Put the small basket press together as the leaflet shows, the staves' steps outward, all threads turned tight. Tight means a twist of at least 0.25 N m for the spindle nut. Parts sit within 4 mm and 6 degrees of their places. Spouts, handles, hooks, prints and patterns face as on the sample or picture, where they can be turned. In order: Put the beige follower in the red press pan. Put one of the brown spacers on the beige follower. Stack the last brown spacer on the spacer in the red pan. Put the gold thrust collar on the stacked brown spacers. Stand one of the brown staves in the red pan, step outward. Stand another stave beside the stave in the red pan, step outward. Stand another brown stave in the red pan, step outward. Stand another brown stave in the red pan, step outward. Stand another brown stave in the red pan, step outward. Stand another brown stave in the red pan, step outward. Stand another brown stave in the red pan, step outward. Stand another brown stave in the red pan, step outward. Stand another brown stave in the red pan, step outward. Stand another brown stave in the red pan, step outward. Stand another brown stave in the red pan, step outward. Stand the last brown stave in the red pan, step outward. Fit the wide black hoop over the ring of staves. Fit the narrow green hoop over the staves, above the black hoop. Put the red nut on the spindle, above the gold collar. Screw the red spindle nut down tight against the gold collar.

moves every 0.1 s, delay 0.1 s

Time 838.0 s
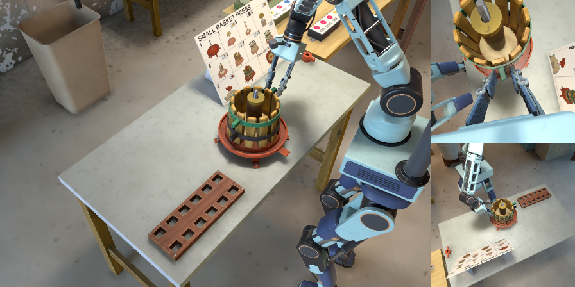C549 R549745528475593472424499565036e573620483

R501489500500500499500
R502480502500501499500
R505481509501504499500
R510488519501509499505e503498500
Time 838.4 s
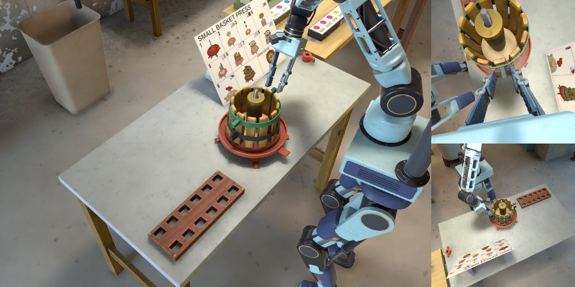C549 R551738530475593474426499567036e576617481

R515499531502517497500e496504507
R520507541503525496508e492509512
R524514548504529495500e489515517
R526518552504531494503e486520522
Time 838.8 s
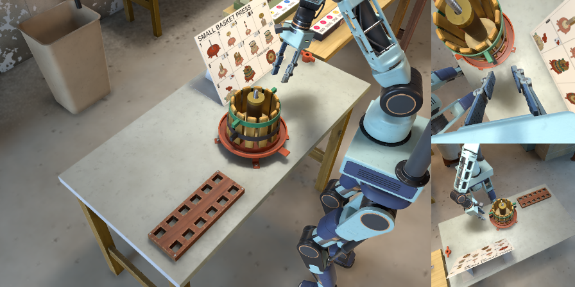C549 R559740546473595486452499587044e573621486

R527520554503530493500e484524527
R527521554502527494503e485528531
R528522554502526494500e488532533
R528521553502526494503e491533533
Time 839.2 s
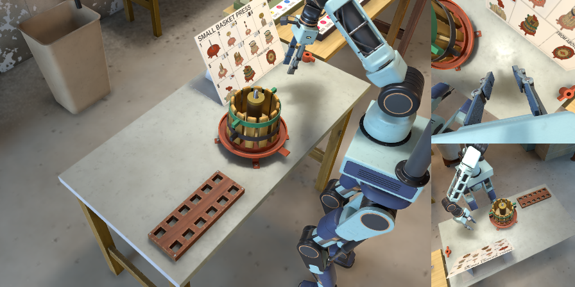C549 R570749570479598498492500600050e567633500

R528521554501526494500e493536535
R527521553500526495503e497539536
R527522553500526494500e501542537
R527521553500526494503e507542537
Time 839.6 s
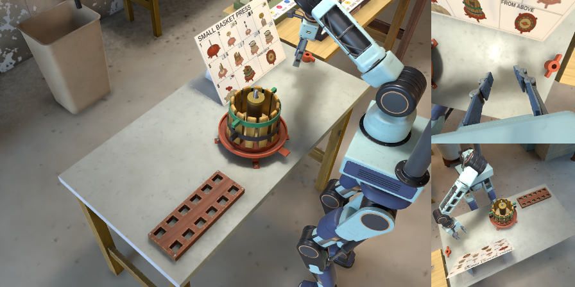C549 R582758593488599504531500595055e565650516

R527521554499526495500e514544539
R527522554498526496503e521547539
R525520551498525496500e528545537
R523518546499523496500e534541535
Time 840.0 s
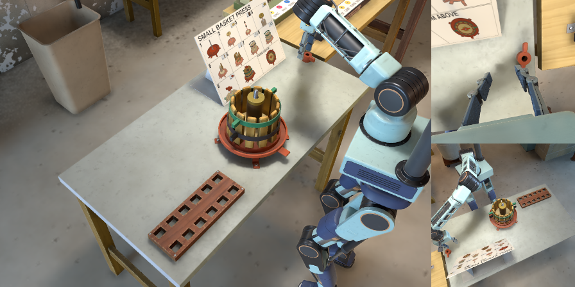C549 R593768616497600502564500576061e574671533

R518514535499517498500e532533526
R511509522500510499500
R504503511501505500500
R500500504501501500500
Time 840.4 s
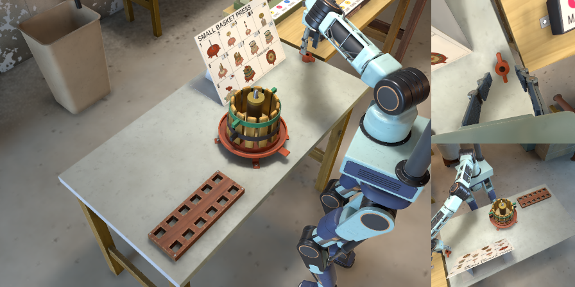C549 R598772627500600501577499563061e585681542

R500500500
hold
R499501500
R499505500500499500500
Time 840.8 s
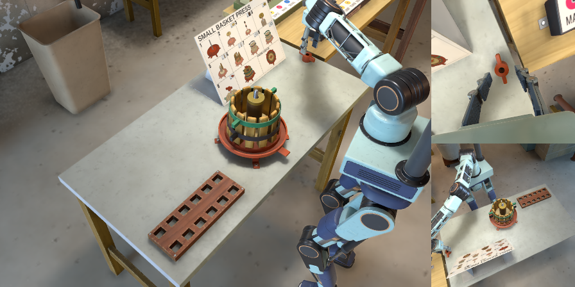C549 R598772627500600501577499564061e584681542

R499511499
R499517498500499500500
R499520499500498501500
R500518499
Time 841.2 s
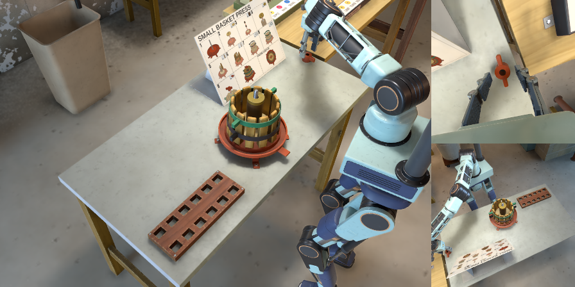C549 R598779627500600501576500565061e585684542

R500513500500500500460
R499507500500500500460
R500502500500500500460
R501500500500500500460
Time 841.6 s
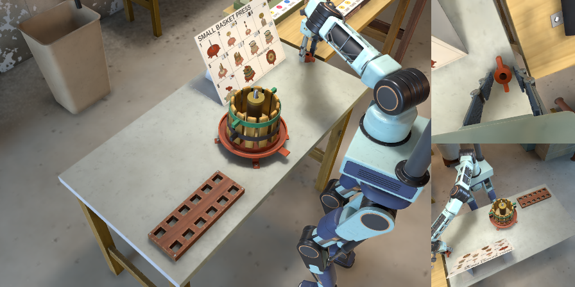C549 R598783626499600501576500566041e586687543

R500499500500500500460
hold
hold
R500494500
R499487498
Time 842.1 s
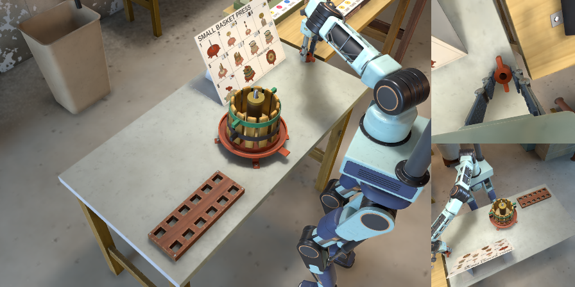C549 R598782626499600501576500565039e585686543

R494477490500502500500
R488470479500505500500e472474482
R480467465500510499500
R474467455499515499500
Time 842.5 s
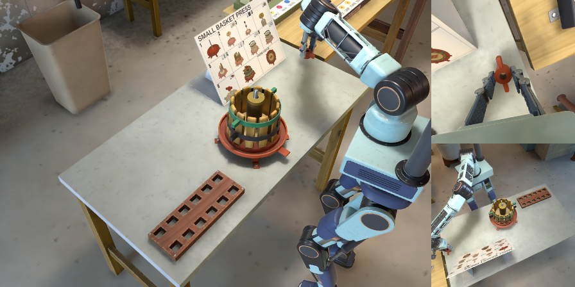C549 R593771618499600502581500559039e574675535

R471469450499517499500e459466457
R471471449499517500500e464470455
R470472448499515500500e468471452
R470472448499514500500e473474451
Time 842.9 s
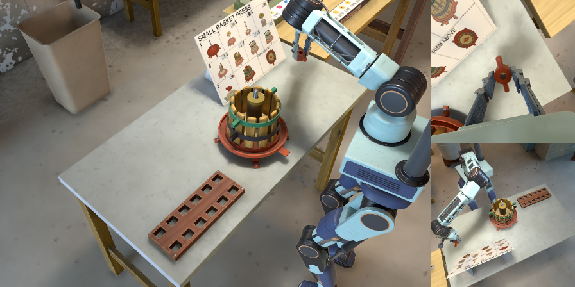C549 R581758596499600502592500538039e558660514

R470473448499514500500e477476449
R470473449498514500500e481478448
R470473449498514500500e485479446
R470473448499514499500e489481443
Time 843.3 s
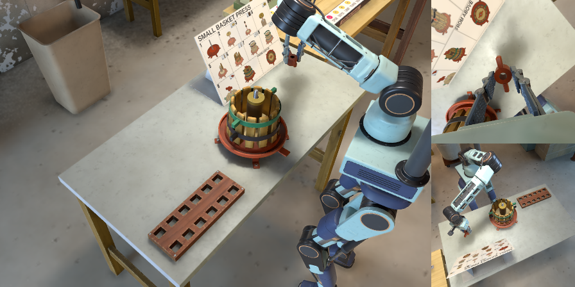C549 R568747573499600501598501518039e550650490

R470473448499514499500e492484442
R470473449499514500500e496486443
R470473449499514500500e500488443
R470473449499515500500e503491442
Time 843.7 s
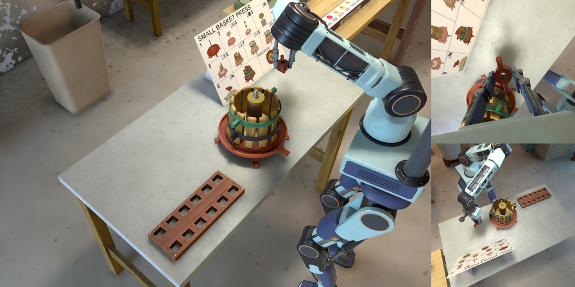C549 R556735550499600501600501497039e549643465

R470473449500515500500e506495444
R470473449499514500500e508497445
R470474449499515500500e510500448
R470475449499516500500e512503451
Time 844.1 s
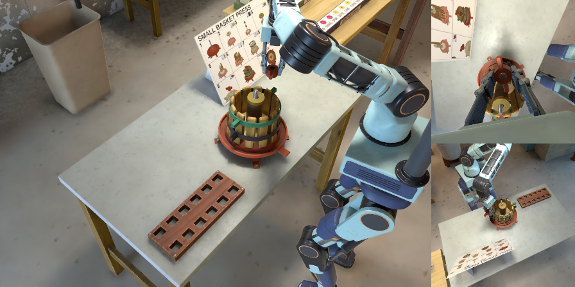C549 R543724527499600501597501475039e552642440

R470478450500516500500e513507454
R472483454500515500500e512508461
R479492466499511500500e508508473
R488500480499506500500
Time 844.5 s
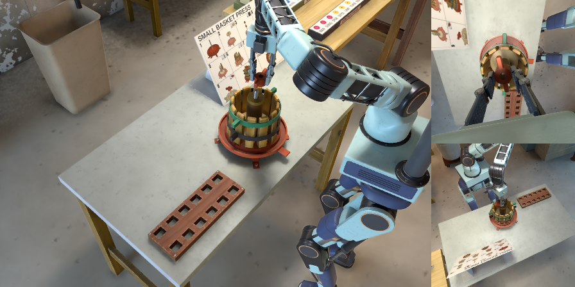C549 R533717508500600501590501456039e558645423

R494502492
hold
R500500500
hold
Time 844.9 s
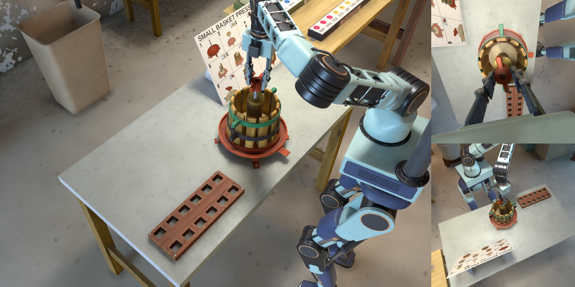C549 R531718506500600500589500454039e558646422

R500500500
R500504501
R500509501
R500511501
